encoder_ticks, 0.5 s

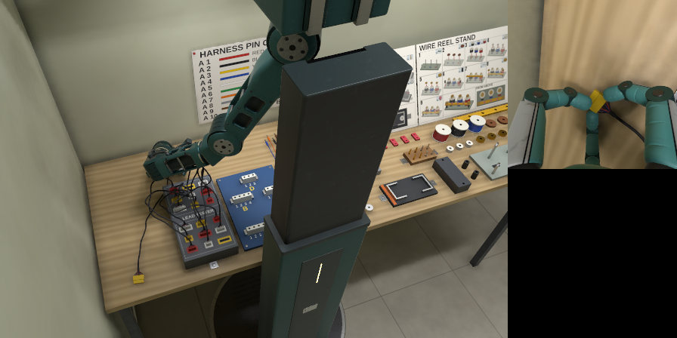R joints -59 20 40 -73 -67 -66, 413 258 786, 39 -12 -91, -87 28 -41, 24, tips 0 -10 130, 22 13 137, -22 12 137. Torso joints 805. Base. Camera -630 386 1924, 61 -26 -75, -38 -93 2
1372,2273,2501,1222,1286,1297,24,0,-10,130,22,13,137,-22,12,137,805,0,0,2048

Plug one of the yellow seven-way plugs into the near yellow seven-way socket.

1407,2252,2602,1298,1270,1200,8,0,-10,130,1,1,121,1,0,121,804,0,0,2048
